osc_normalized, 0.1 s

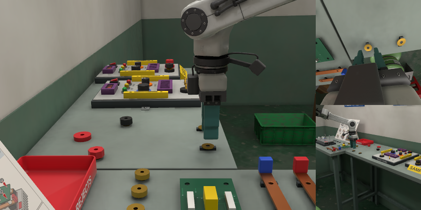R 611 167 46, 0 0 -100, -7 -100 0, 34. Base. Camera 734 823 310, -3 -95 -30, -100 3 -3

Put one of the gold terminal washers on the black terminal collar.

[0.013, -0.002, -0.011, 0.000, 0.000, 0.000, 0.28, 0.000, 0.000, 0.000]
